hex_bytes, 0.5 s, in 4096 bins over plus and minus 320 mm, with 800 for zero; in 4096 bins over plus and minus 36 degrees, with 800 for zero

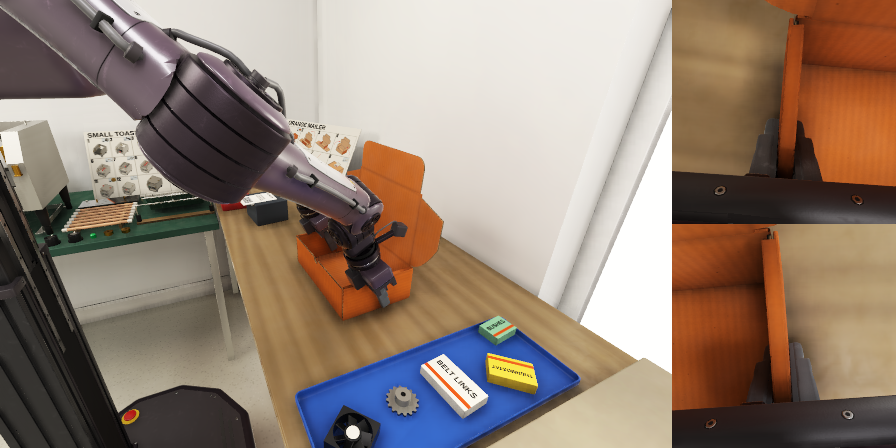R 101 443 560, 35 92 18, 45 0 -89, 9. L -10 435 784, 37 91 19, 45 0 -89, 9. Base. Camera 465, 0 43 90, 100 -1 0

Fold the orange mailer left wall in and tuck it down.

7FF8007FE800800800FFF7D97FD853800800800EC4800800800
